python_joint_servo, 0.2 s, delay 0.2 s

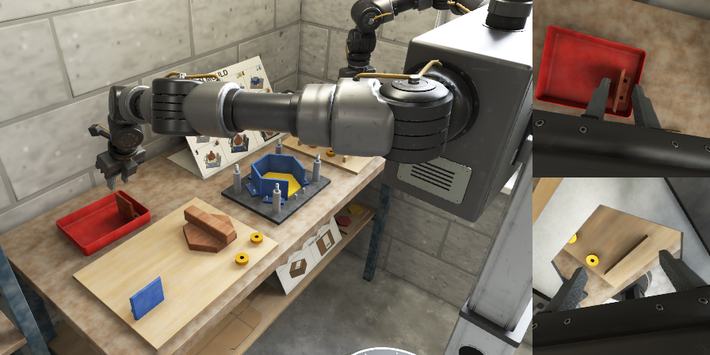R joints 102 46 -120 95 -67 6 -15, 531 -384 176, 0 0 -100, -45 -90 0, 100. L joints 84 25 -112 43 -46 4 -64, 766 373 127, 42 2 -91, 3 -100 -1, 32. Torso joints 863. Camera -144 808 786, 55 -62 -57, -74 -67 1
right.servo_j([1.772, 0.796, -2.101, 1.660, -1.174, 0.107, -0.261])
right.gripper.move(0.100)
left.servo_j([1.470, 0.443, -1.963, 0.748, -0.798, 0.061, -1.113])
left.gripper.move(0.032)
torso.move(0.863)

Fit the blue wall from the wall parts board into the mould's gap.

right.servo_j([1.786, 0.799, -2.097, 1.675, -1.186, 0.109, -0.250])
right.gripper.move(0.110)
left.servo_j([1.577, 0.644, -1.839, 1.136, -1.123, -0.143, -0.669])
